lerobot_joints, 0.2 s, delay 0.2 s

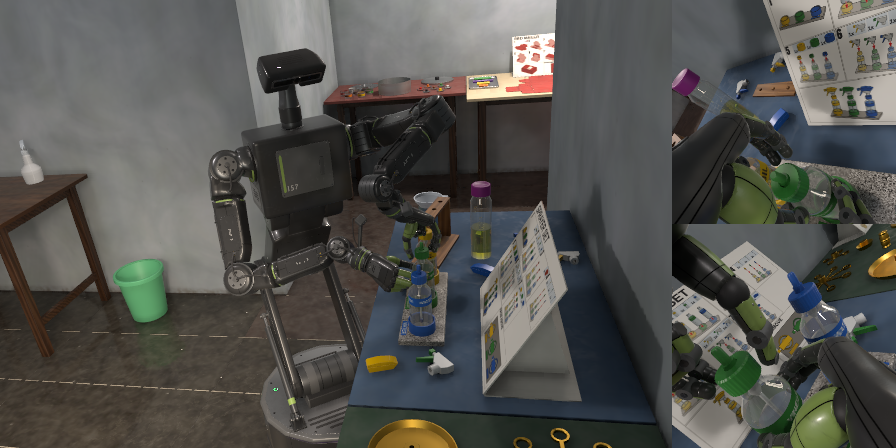R joints 29 9 -60 103 -11 -44 119, 475 160 910, 22 91 -34, 97 -24 1, 47, tips 15 13 125, 23 75 125, 7 75 125, -10 43 56, -22 42 51. L joints 112 18 -120 92 99 -104 160, 474 167 976, 0 1 -100, 8 -100 -1, 50, tips 15 -14 124, 23 -79 125, 6 -79 125, -10 -40 66, -22 -39 59. Torso joints 405. Base. Camera 1596 -424 1642, -87 29 -41, 36 93 -11
{"right_j1.pos": 29.0, "right_j2.pos": 9.4, "right_j3.pos": -60.3, "right_j4.pos": 102.7, "right_j5.pos": -11.1, "right_j6.pos": -43.5, "right_j7.pos": 118.8, "right_grip.pos": 49, "right_thumb_x.pos": 15.0, "right_thumb_y.pos": 12.8, "right_thumb_z.pos": 124.6, "right_index_x.pos": 23.0, "right_index_y.pos": 74.6, "right_index_z.pos": 125.4, "right_middle_x.pos": 6.6, "right_middle_y.pos": 74.7, "right_middle_z.pos": 124.7, "right_ring_x.pos": -10.1, "right_ring_y.pos": 43.1, "right_ring_z.pos": 56.0, "right_little_x.pos": -22.1, "right_little_y.pos": 42.0, "right_little_z.pos": 51.0, "left_j1.pos": 112.5, "left_j2.pos": 17.8, "left_j3.pos": -119.6, "left_j4.pos": 92.0, "left_j5.pos": 98.9, "left_j6.pos": -103.8, "left_j7.pos": 160.3, "left_grip.pos": 52, "left_thumb_x.pos": 14.6, "left_thumb_y.pos": -14.0, "left_thumb_z.pos": 124.2, "left_index_x.pos": 23.4, "left_index_y.pos": -79.3, "left_index_z.pos": 125.2, "left_middle_x.pos": 6.3, "left_middle_y.pos": -79.3, "left_middle_z.pos": 125.1, "left_ring_x.pos": -10.1, "left_ring_y.pos": -40.1, "left_ring_z.pos": 65.8, "left_little_x.pos": -21.7, "left_little_y.pos": -39.4, "left_little_z.pos": 59.2, "t1.pos": 404.7, "forward.pos": 0.0, "left.pos": 0.0, "turn_left.pos": 0.0}

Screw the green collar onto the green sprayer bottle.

{"right_j1.pos": 29.0, "right_j2.pos": 9.5, "right_j3.pos": -60.3, "right_j4.pos": 102.6, "right_j5.pos": -11.1, "right_j6.pos": -43.4, "right_j7.pos": 118.8, "right_grip.pos": 33, "right_thumb_x.pos": 16.2, "right_thumb_y.pos": 38.8, "right_thumb_z.pos": 119.6, "right_index_x.pos": 22.1, "right_index_y.pos": 62.0, "right_index_z.pos": 122.9, "right_middle_x.pos": 6.2, "right_middle_y.pos": 63.0, "right_middle_z.pos": 121.1, "right_ring_x.pos": -10.3, "right_ring_y.pos": 43.3, "right_ring_z.pos": 55.8, "right_little_x.pos": -21.4, "right_little_y.pos": 41.3, "right_little_z.pos": 50.7, "left_j1.pos": 112.4, "left_j2.pos": 17.7, "left_j3.pos": -119.6, "left_j4.pos": 91.8, "left_j5.pos": 98.9, "left_j6.pos": -103.9, "left_j7.pos": 160.3, "left_grip.pos": 35, "left_thumb_x.pos": 14.6, "left_thumb_y.pos": -26.0, "left_thumb_z.pos": 124.2, "left_index_x.pos": 23.4, "left_index_y.pos": -67.3, "left_index_z.pos": 125.2, "left_middle_x.pos": 6.3, "left_middle_y.pos": -67.3, "left_middle_z.pos": 125.0, "left_ring_x.pos": -10.1, "left_ring_y.pos": -40.1, "left_ring_z.pos": 65.8, "left_little_x.pos": -21.5, "left_little_y.pos": -39.5, "left_little_z.pos": 59.3, "t1.pos": 404.8, "forward.pos": 0.1, "left.pos": 0.2, "turn_left.pos": 0.0}
